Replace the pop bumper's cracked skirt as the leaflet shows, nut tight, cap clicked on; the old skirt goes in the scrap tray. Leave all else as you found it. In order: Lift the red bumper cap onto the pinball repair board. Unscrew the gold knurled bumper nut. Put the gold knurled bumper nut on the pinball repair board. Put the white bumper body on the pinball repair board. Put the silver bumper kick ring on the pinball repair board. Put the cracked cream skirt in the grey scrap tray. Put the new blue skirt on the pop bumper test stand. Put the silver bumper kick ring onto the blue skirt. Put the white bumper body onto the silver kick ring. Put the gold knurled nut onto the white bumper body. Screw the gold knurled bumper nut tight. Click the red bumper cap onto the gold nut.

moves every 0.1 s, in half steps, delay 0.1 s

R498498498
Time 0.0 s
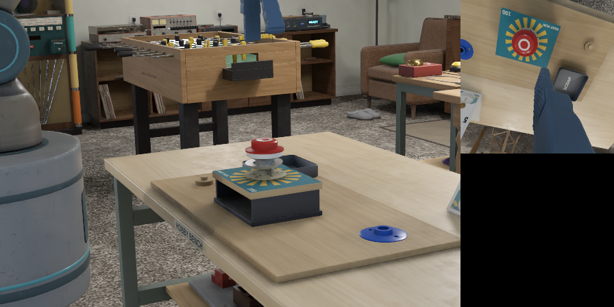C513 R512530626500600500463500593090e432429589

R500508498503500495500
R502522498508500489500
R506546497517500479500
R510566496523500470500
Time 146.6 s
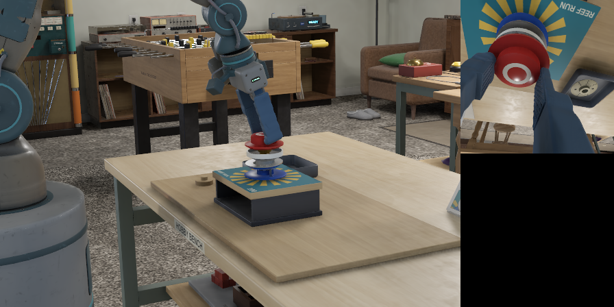C513 R515577624526594520463491592051e431453586

R500508498
R500510498
R498510500
R498510500
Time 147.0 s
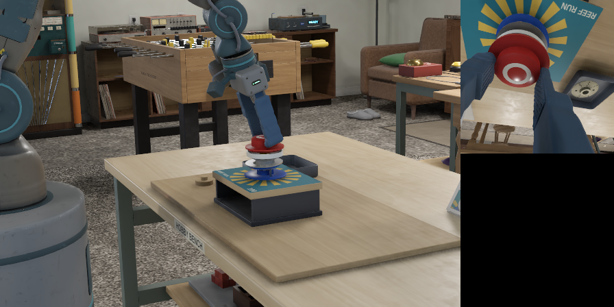C513 R516579624526594520463491592051e433453587

R500510500
R500514500
R500516500
hold
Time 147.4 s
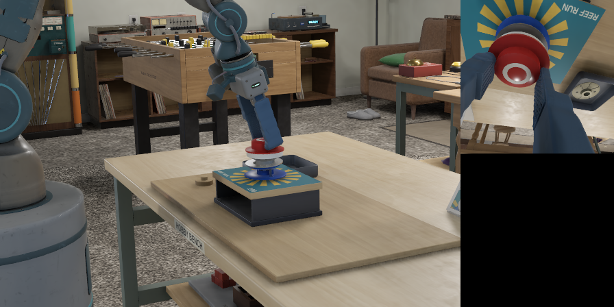C513 R515580624527594519463492592050e434454587

hold
R500506500
R498498500
R498494500
R498492500
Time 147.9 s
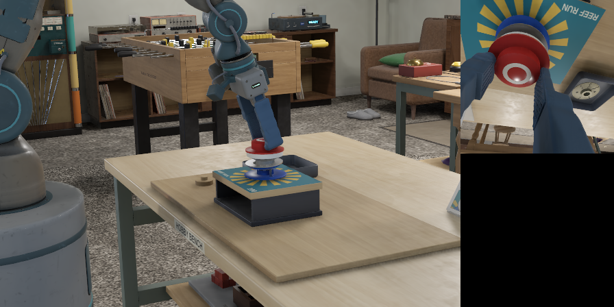C513 R515580624526594519463492592051e433454587

hold
hold
R498494500
R498498500502500500518
hold
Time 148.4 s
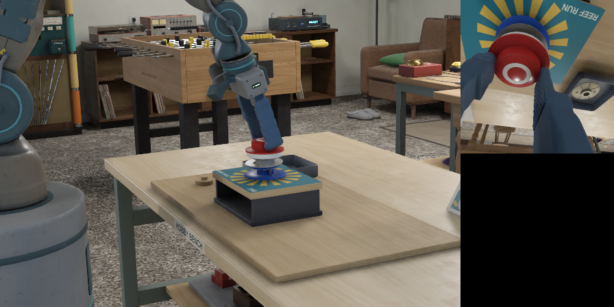C513 R515579624527594520463491592054e433453587

hold
hold
R498496498
R496486501
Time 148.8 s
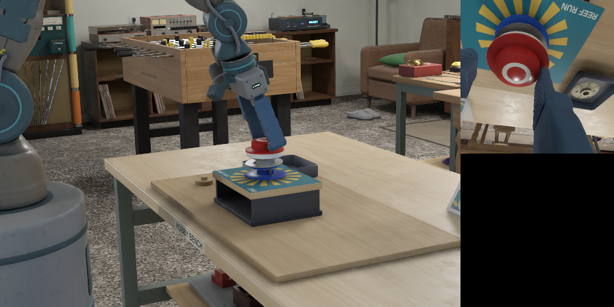C513 R515579624526594520463491592069e433453587

R496472503
R492450501
R487436494
R467432485
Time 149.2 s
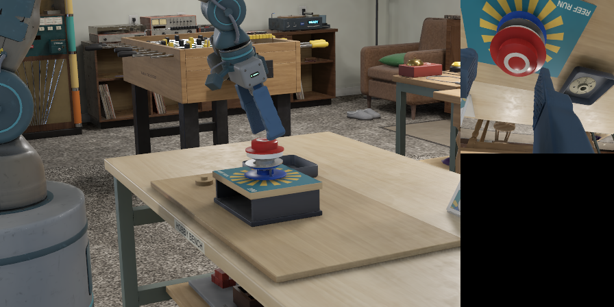C513 R515572625527594520463491592069e430452586

R449438476
R439446471
R441452471
R454462479
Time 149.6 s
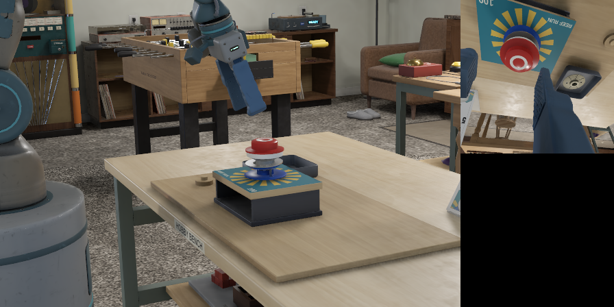C513 R505560620527594520463491592069e415448580

R469472487
R487486494
R495494497498500500500
hold
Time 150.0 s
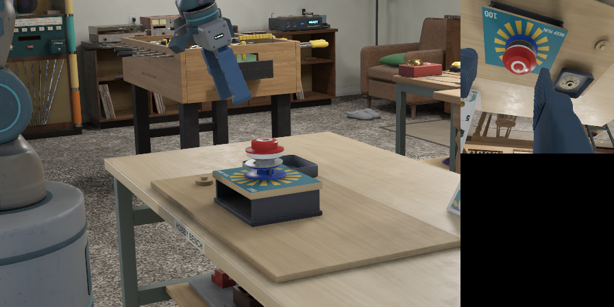C513 R500556617527594520463491592069e405447576

hold
hold
hold
hold
